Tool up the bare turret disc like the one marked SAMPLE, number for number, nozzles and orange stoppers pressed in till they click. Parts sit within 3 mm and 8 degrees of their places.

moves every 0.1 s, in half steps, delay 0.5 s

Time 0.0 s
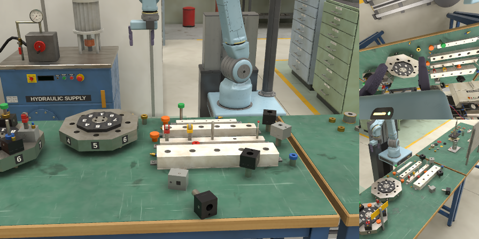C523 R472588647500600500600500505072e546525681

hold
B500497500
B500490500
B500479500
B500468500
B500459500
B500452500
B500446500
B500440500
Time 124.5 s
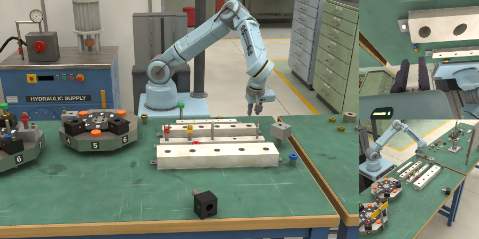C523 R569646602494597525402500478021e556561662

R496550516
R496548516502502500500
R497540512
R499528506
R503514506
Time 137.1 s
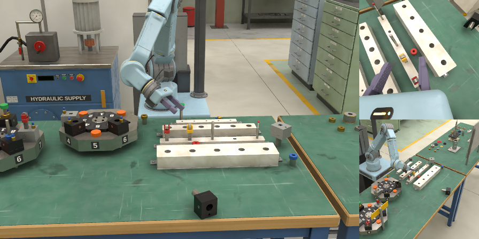C523 R501625558572558462468479408061e492540631

R619510500506466521500
R621510500506464519500
R618510502506464517500
R617508500509464515500e565560475
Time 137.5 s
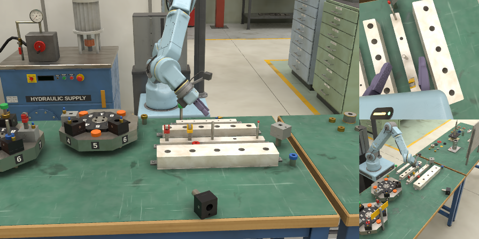C523 R530628558566573483500478402061e509543632

R619510500509464515500
R608516501507466513500
R592518502507470509500
R568518499505478507500
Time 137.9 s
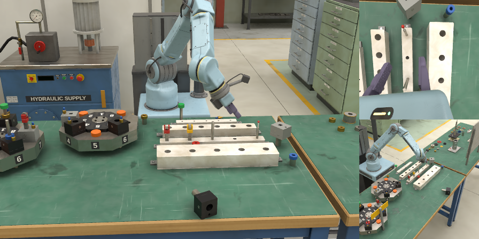C523 R553630558558582501525483405061e519549630

R548520499504486504500
R532514501504490500500
R520510500502494500500
R510506499500496500500
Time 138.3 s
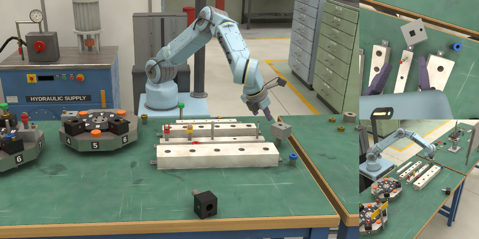C523 R578632559545587520551493415061e532563623

hold
hold
hold
hold
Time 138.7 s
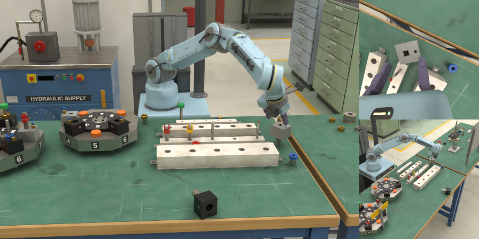C523 R591636559538588529563499422061e538577617

hold
R509522507
R517540512500502500500
R517540512
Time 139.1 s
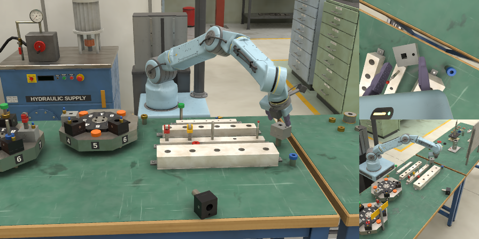C523 R592637559538588530564499423061e538577617

R511526509
R505516509500500502500
R499508508
R497502506
R498500502
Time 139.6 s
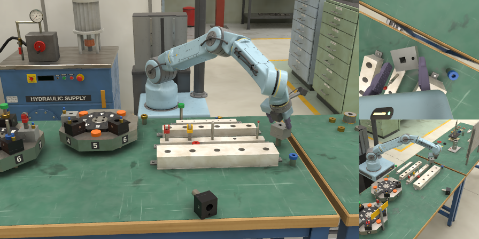C523 R593641560538588530563499423061e539578617

hold
R500500500500500500479
R500500500
hold
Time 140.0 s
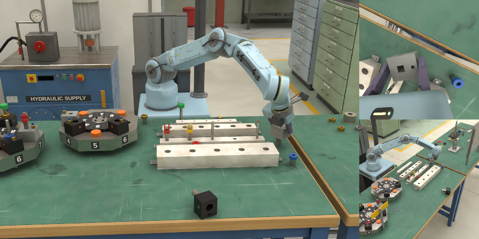C523 R595645562537588529563499422061e541579619

hold
hold
hold
hold
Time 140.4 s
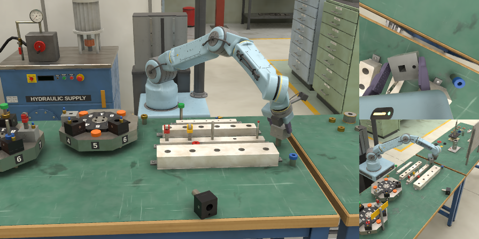C523 R595645562537588529563499422060e541578619

hold
R498482500
R494460499
R481430504500496500500
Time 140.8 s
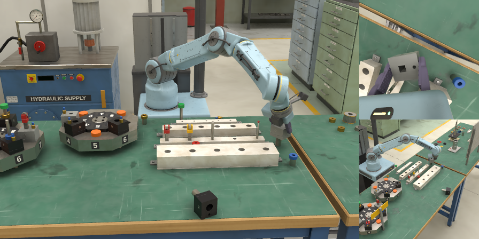C523 R595645563537588529563499422053e541578619

R461410506500492500500
R443400508500488502500
R428400513500486502500
R410428517500482502500e458440522
R389460519500478502500
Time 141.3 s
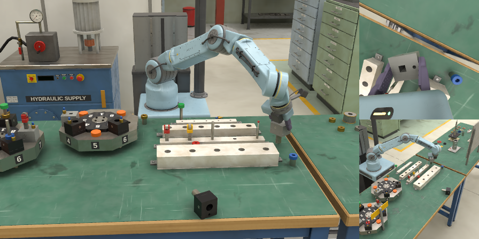C523 R593638563537588529564499423052e539575620

R379482520500476502500
R373490521500476502500
R373496521500474504500
R375496521500474504500
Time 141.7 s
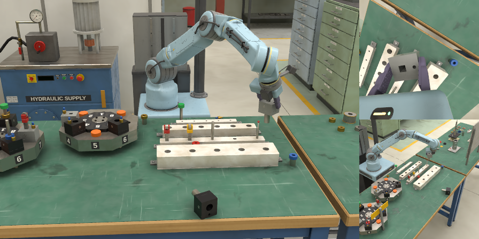C523 R581621565534589531570498429053e532565623

R375496521502474502500
R375496521502474502500
R375498519502474502500
R375498521502474502500
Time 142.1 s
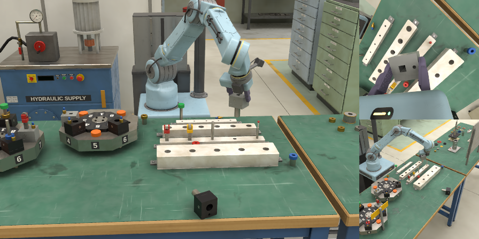C523 R555618569527589535582498442053e521552627

R375498519502476502500e459484508
R375496519502476502500
R375496521504474502500
R373498521504474502500
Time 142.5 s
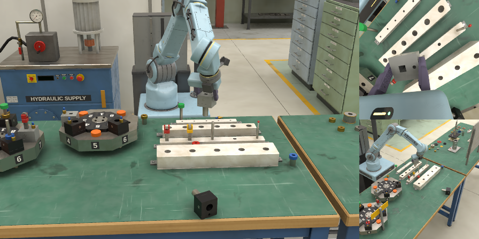C523 R524619574518590540592498462053e506544630

R375498519504474502500
R377498519504476500500
R386498518504478500500
R400502516504480502500
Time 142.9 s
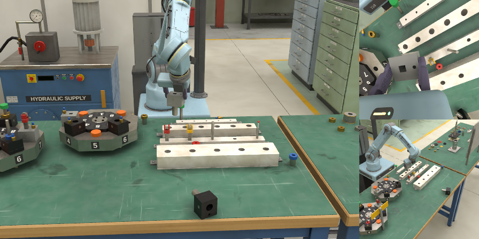C523 R501619578511589543597499477053e499541631

R432514511504486502500
R463524506502492502500
R486524501
R494518499500498502500
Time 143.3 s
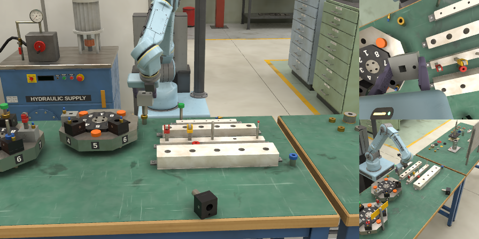C523 R471620582503588547600498498053e486539631

hold
hold
R500496500
hold
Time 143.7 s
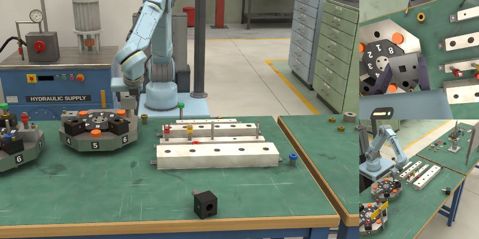C523 R461625584499587549600499505053e483541628

R500496500
hold
hold
hold
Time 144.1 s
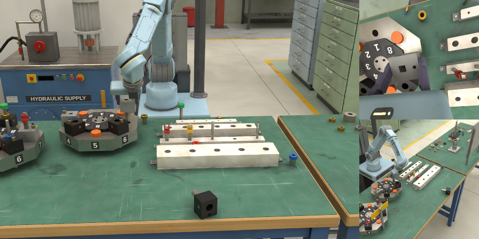C523 R461626584499587549600499505053e483541628

R500496500500500504500
R500500500499500506500
R500502500499500506500
R498506500
R500506500
R500506500
R500506500
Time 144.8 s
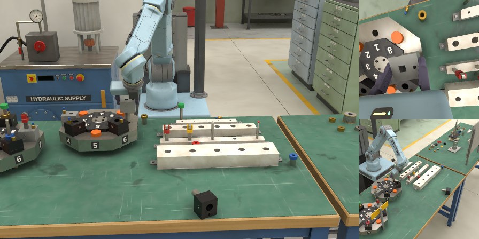C523 R461626584498587548600500505053e484541628

R500506500
R498510500
R498512500
R498506500
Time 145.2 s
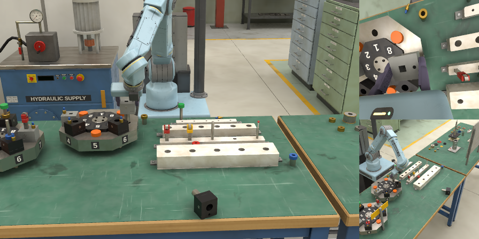C523 R461628584496587548600501505053e484542627

R500506500
R500506500
R500506500
R498506500
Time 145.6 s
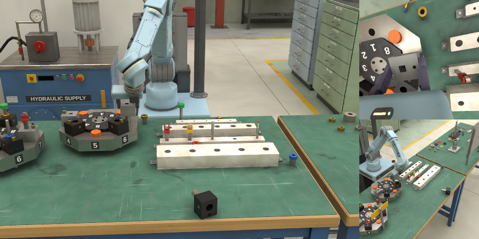C523 R461631584497588548600501505053e484542626

R498508500
R500506500
R500506500
R500506500e509504493
